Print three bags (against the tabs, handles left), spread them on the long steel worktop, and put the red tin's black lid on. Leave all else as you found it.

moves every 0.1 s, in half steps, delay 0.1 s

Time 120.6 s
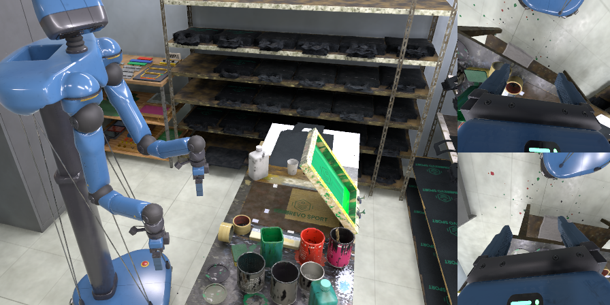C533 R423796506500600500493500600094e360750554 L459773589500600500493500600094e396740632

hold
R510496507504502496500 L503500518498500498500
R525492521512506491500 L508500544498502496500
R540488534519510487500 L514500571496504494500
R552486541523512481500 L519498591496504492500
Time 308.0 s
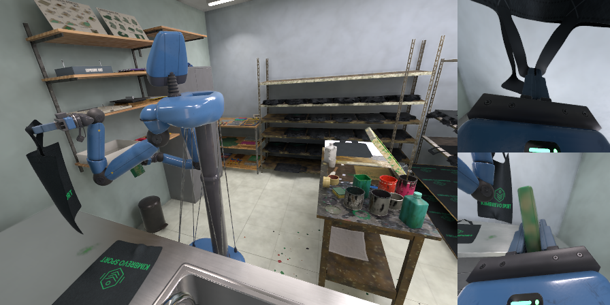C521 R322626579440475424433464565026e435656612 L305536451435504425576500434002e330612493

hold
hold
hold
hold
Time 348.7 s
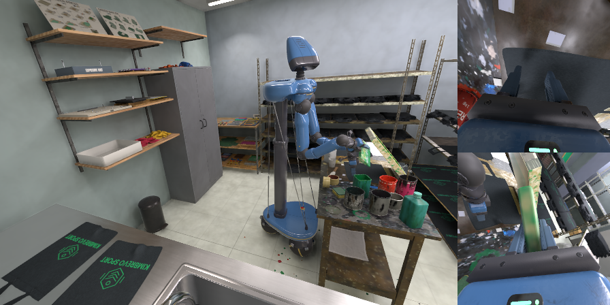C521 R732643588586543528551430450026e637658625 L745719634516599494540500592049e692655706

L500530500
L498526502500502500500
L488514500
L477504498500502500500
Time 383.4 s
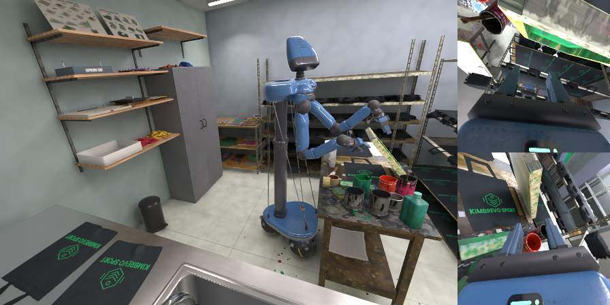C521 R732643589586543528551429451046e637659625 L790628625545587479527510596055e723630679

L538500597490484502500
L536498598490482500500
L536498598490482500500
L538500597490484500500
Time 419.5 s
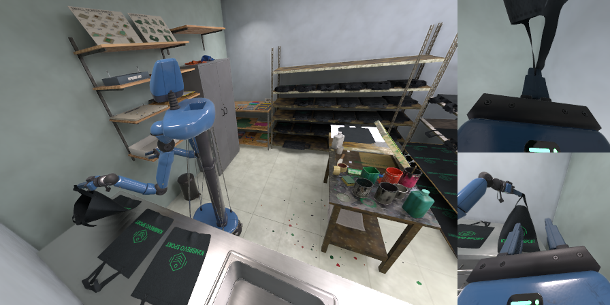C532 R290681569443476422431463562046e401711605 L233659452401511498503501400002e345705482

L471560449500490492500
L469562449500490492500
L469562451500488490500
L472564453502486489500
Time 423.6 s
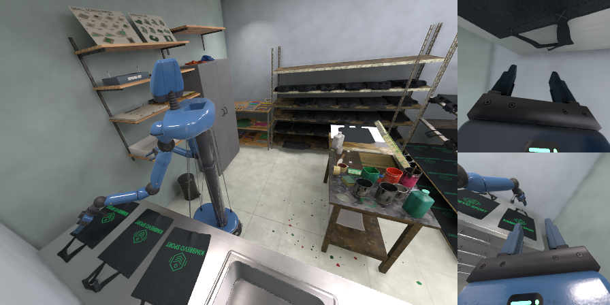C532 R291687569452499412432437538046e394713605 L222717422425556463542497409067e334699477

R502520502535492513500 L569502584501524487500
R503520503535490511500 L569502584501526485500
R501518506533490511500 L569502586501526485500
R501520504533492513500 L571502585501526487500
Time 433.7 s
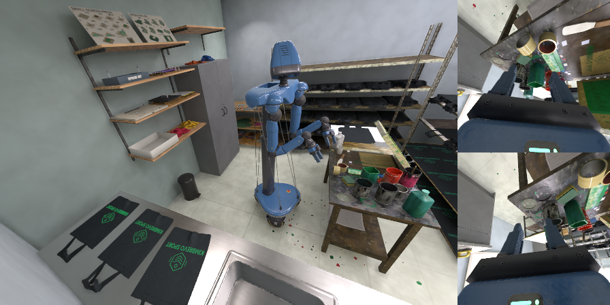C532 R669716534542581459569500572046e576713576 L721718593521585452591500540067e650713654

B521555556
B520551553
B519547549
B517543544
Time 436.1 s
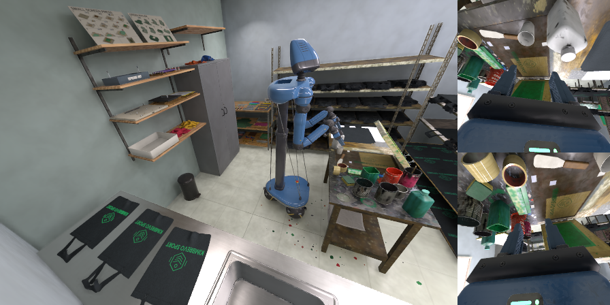C532 R739716583554581475543500590046e642713596 L770717656536585461574500567067e685713694

B529500498
B533499497
B536499496
B537500497
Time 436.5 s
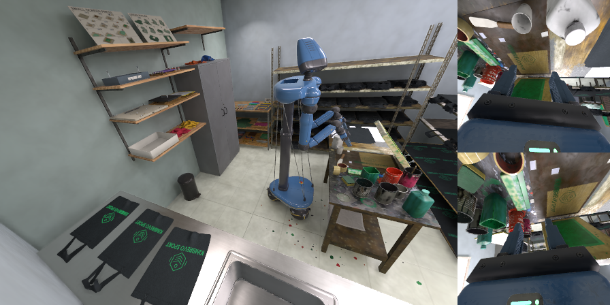C532 R752716576553581474544500590046e652713590 L783718648535585460574500567067e696713689

B535500497
B532499497
B529499497
B524500498
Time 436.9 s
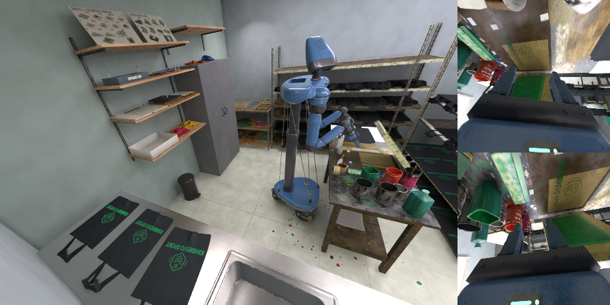C532 R765716568553581474545500589046e666713583 L797718640535585460575500566067e711713681

B517500498
B510500499
hold
hold
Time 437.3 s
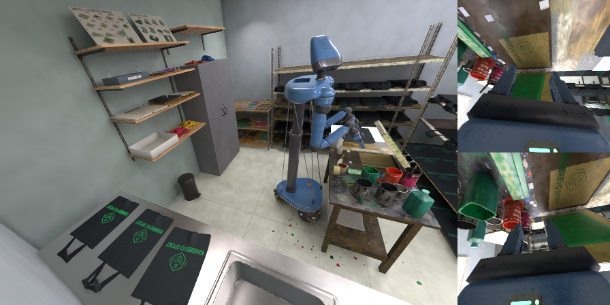C532 R771716565552581474545500589046e673713579 L803718636534585460575500566067e718713677

hold
hold
hold
hold
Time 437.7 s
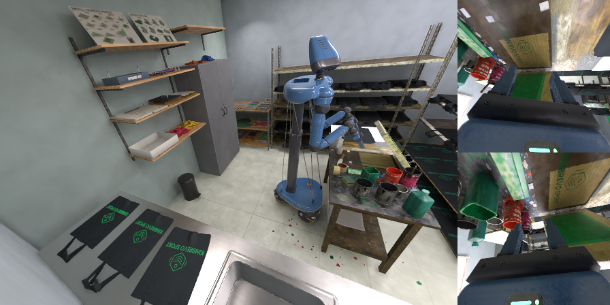C532 R770716565553581473545500589046e673713580 L802717637535585460575500566067e718713677

hold
hold
hold
L491508494502510500488
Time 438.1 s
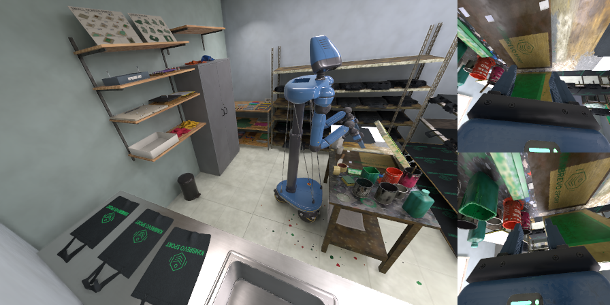C532 R770716565553581474545500589046e673713580 L802718637535585460575500566067e718713677

L483520487506520501500
L476530483510528500500
L471536480510534500500
L469536480510536500500
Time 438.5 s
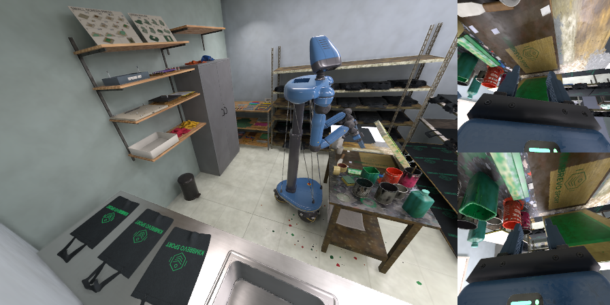C532 R770716565553581474545500589046e673713580 L798723634528587459585497552055e717713678

L469536480510536500500
L470536482510536500500
L472536481512536499500
L471536480512536499500
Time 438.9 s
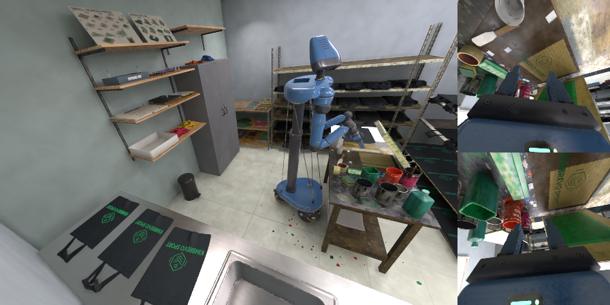C532 R770716565553581474545500589046e673713580 L791731630517590460596493526055e715713679

L471536480510536500500
L470536482511536502500
L470536484511536502500
L472534481510536500500
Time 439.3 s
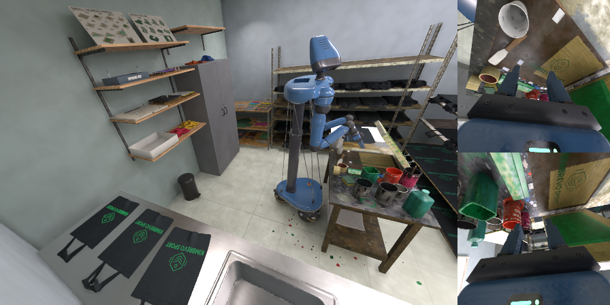C532 R770716565553581474545500589046e673713580 L785739625506594465600493497055e715713680

L472534481510536500500
L472536481510536500500
L472536481510536500500
L472534481510536500500
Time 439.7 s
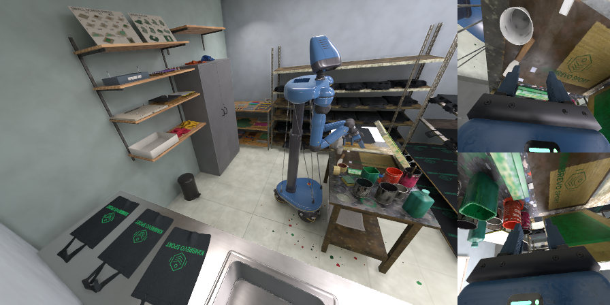C532 R770716565553581474545500589046e673713580 L778748621497596473595494469055e717713681

L472534483512536499500
L472536483512534499500
L474534483510534500500
L479528486508530500500
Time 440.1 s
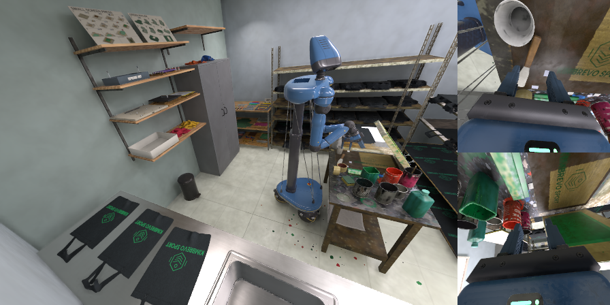C532 R770716565553581474545500589046e673713580 L772756617491598483583498444055e719713680

L484520491506522501500
L491510496
L498502498500502500500
hold
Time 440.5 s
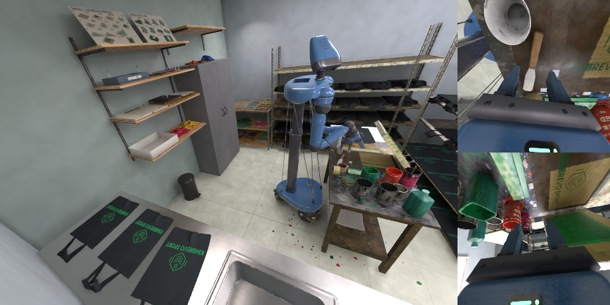C532 R770716565553581474545500589046e673713580 L769759615489599488574500433055e721713679

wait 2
L498526500500500500483
L498552498
L496566499
L498568498
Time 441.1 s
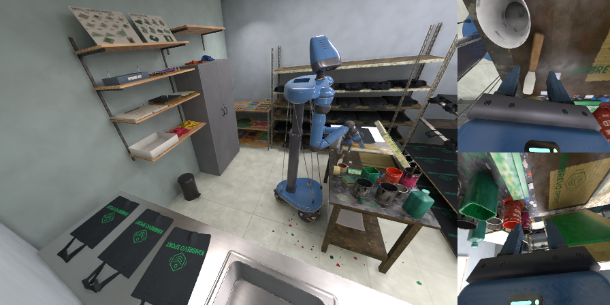C532 R770716565553581474545500589046e673713580 L769765615489599488575500433055e720713680

L498556500
L500538500
L500520500
hold
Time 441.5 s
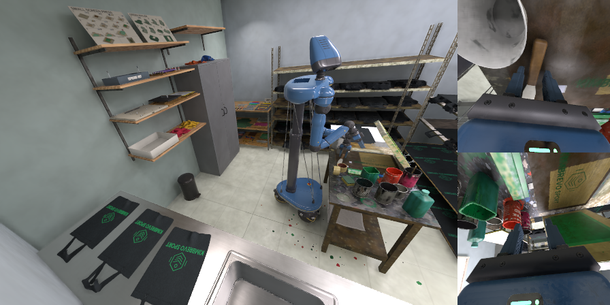C532 R770716565553581474545500589046e673713580 L769778615489599489574500433038e720713680

hold
L500498500500500500461
hold
hold
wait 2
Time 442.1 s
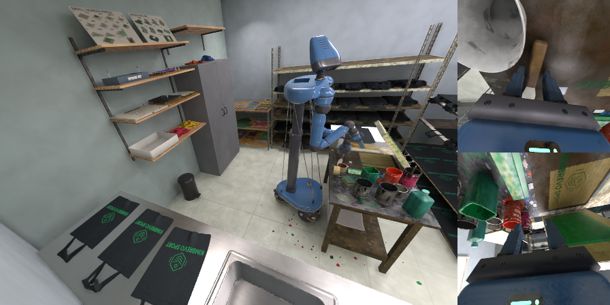C532 R770716565553581474545500589046e673713580 L769778615489599488574500433038e720713680

hold
hold
hold
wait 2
L509480502500494500500
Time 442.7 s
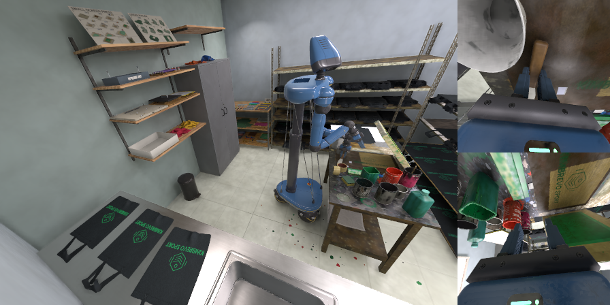C532 R770716565553581474545500589046e673713580 L769778615489599488574500433020e720713680

L522464506500488500500
L545474509500478500500
L562492513500468500500
L571498516500464500500
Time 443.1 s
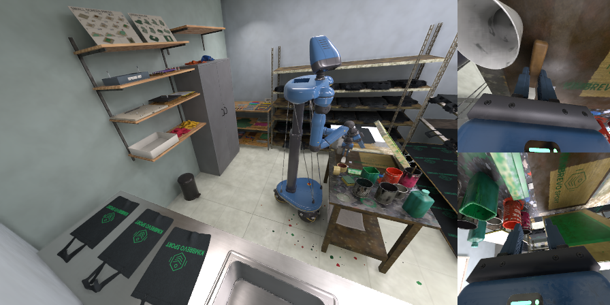C532 R770716565553581474545500589046e673713580 L776773617491599487583500444020e721713678

L573500517502462498500
L571500518502462498500
L568500520500464500500
L568498522500464500500
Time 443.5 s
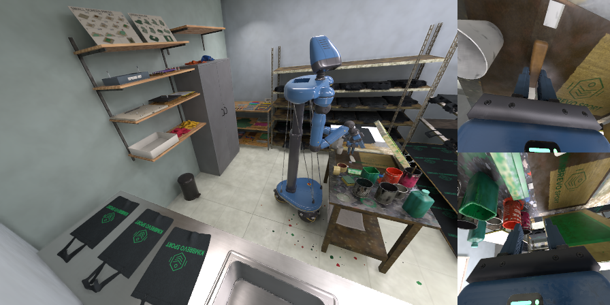C532 R770716565553581474545500589046e673713580 L792773620495599485595500470020e727713674

L566498523500464498500
L565500525500464498500
L563500528502464500500
L563500529502464500500
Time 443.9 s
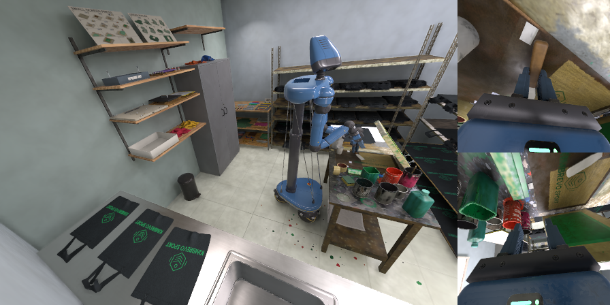C532 R770716565553581474545500589046e673713580 L807773626500599484600500497020e734713671

L562500532500464500500
L560498532500462500500
L558498533500462500500
L558500533500464498500
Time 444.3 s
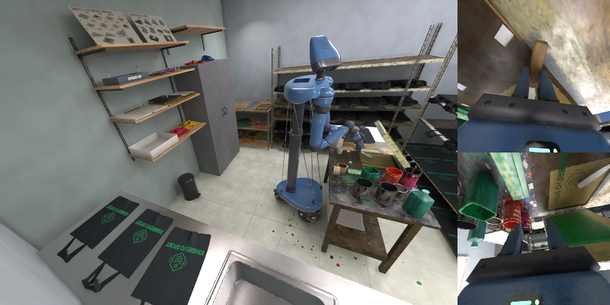C532 R770716565553581474545500589046e673713580 L820774633504599485597501526020e742711669

L560500534502464498500
L560500534502464500500
L560500532500464500500
L558500533500464500500
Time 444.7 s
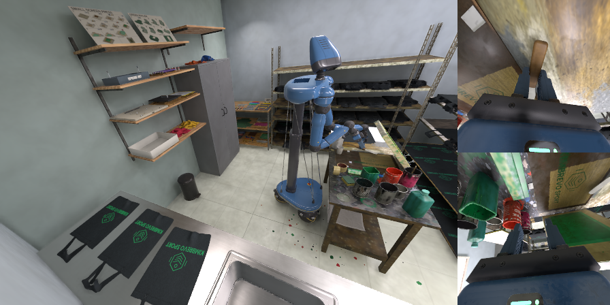C532 R770716565553581474545500589046e673713580 L834774640508599487585500552020e751709668

L558498535500464500500
L558498535500464500500
L560500534500464498500
L560500534500464498500
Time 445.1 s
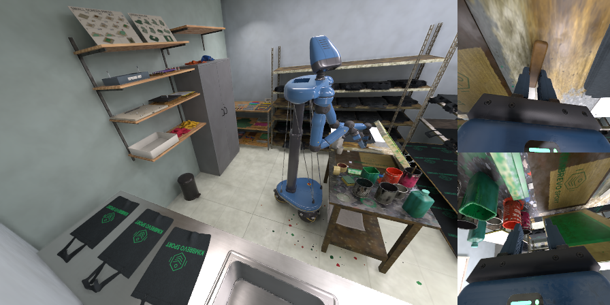C532 R770716565553581474545500589046e673713580 L847774648511599489568500574020e762705669

L558500533502464500500
L549506530502468500500
L539512522500474500500
L523520513500486500500
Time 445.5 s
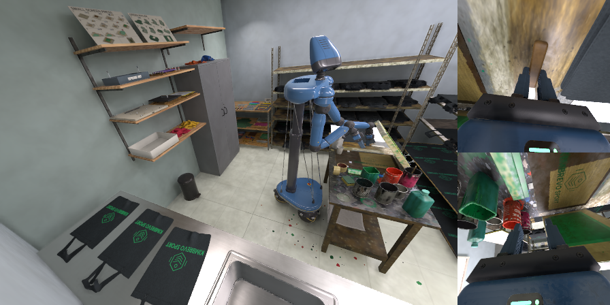C532 R770716565553581474545500589046e673713580 L859775655514599493547500589020e773699669

L509522504500496498518
L500514500
hold
hold
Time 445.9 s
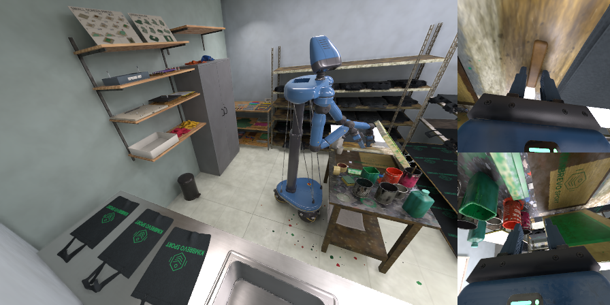C532 R770716565553581474545500589046e673713580 L861779656514599493543500590037e778696669

hold
hold
L500472500
L495444497500500502540
L471432488500500502540
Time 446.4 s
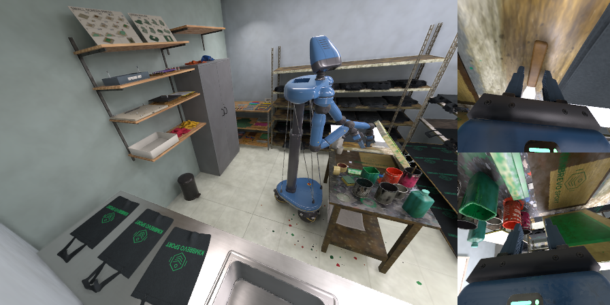C532 R770716565553581474545500589046e673713580 L861777656514599493543500590038e776697669

L444436477500500502540
L424450469503500503540
L412462461503502503540
L406470461501502504527
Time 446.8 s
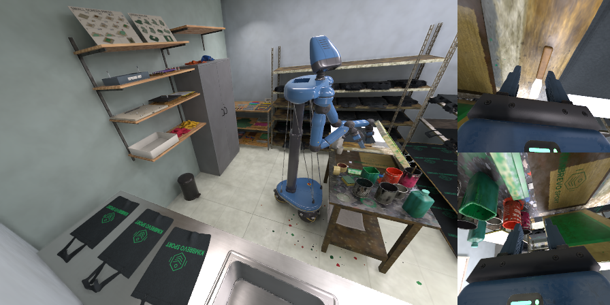C532 R770716565553581474545500589046e673713580 L851763652513599494543500590058e764704669

L406472461501502506500
L406472461
L406472461501500504500
L404472461501500506500
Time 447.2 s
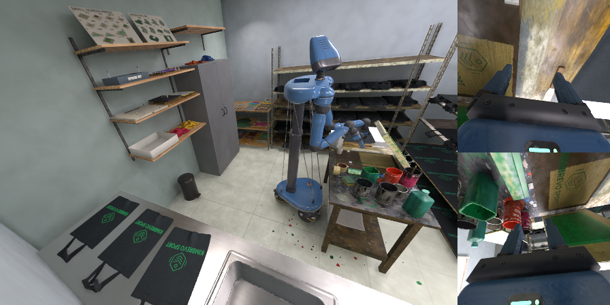C532 R770716565553581474545500589046e673713580 L830756643511599495544500590085e748710668

L404474463501502506500
L402478470501502506500
L398484481503502505500
L394492494504500507500
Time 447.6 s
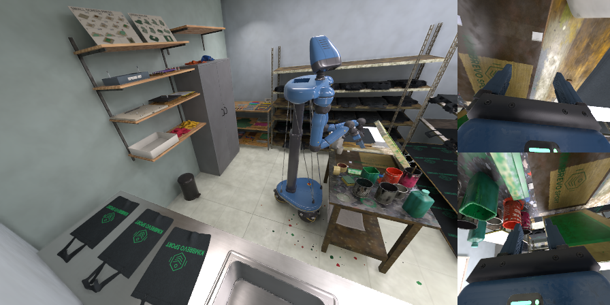C532 R770716565553581474545500589046e673713580 L809750635508600497545500589085e735713671

L393498504502500508500
L395504514502500508500
L400508519502500508500
L416506518501500506500
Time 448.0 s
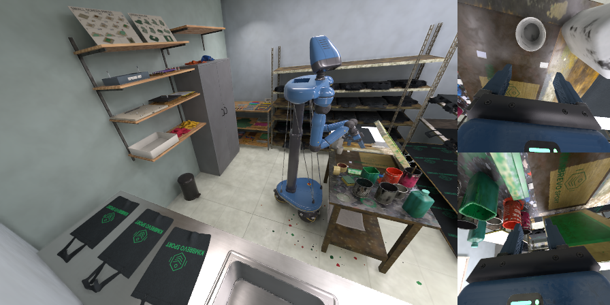C532 R770716565553581474545500589046e673713580 L786750636503600499545500589085e720713679

L437504513503500503500
L467504507
hold
hold
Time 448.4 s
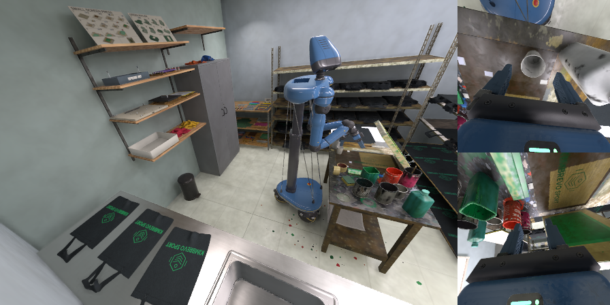C532 R770716565553581474545500589046e673713580 L772751639501600500545499589085e711712686

hold
hold
hold
L503520497
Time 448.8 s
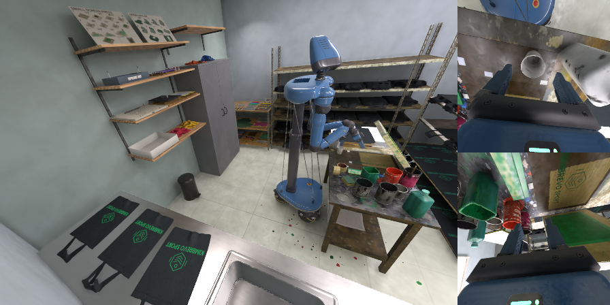C532 R770716565553581474545500589046e673713580 L772751639500600500545499589085e711712686

L507540494498502502500
L505546495
L502544498
L498542500
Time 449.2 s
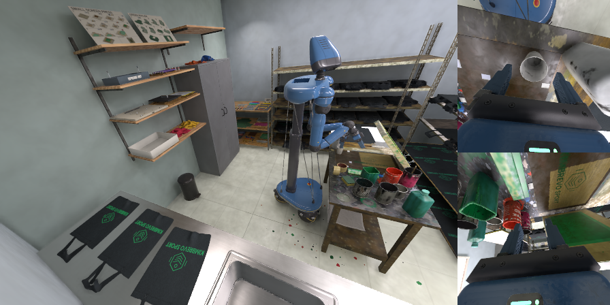C532 R770716565553581474545500589046e673713580 L773758638499600500546500589085e711712686

L498536500
L500520500
hold
hold
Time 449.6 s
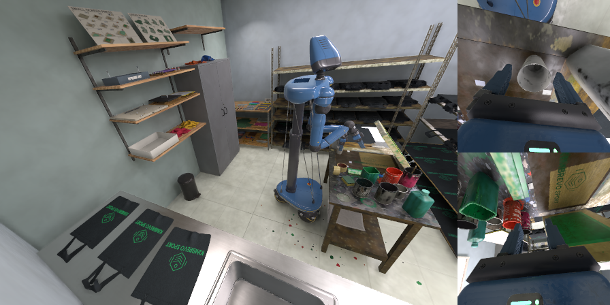C532 R770716565553581474545500589046e673713580 L773765638499600500546501589085e710712687

L500498500500500500473
hold
hold
L500500500
hold
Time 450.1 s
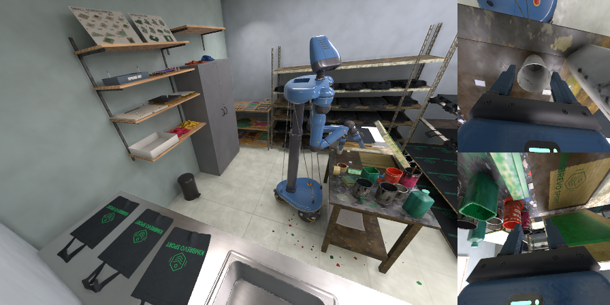C532 R770716565553581474545500589046e673713580 L773765638499600500546501589064e710712687

hold
L500500500500500500497
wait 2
L513478501500500498496
L529460504500500498509
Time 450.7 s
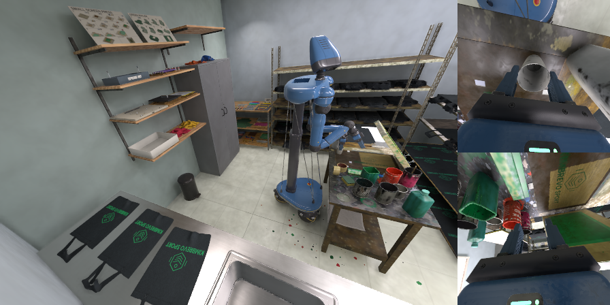C532 R770716565553581474545500589046e673713580 L773765638499600500546500589059e710712687

L559472510500500500490
L589492516
L604500519
L605500523
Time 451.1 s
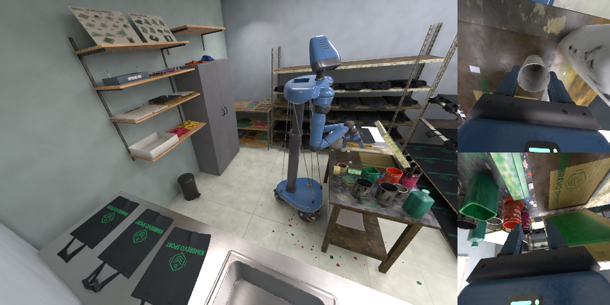C532 R770716565553581474545500589046e673713580 L785760640500600499546501589058e717713680

L601500534
L567500529502500500503
hold
hold
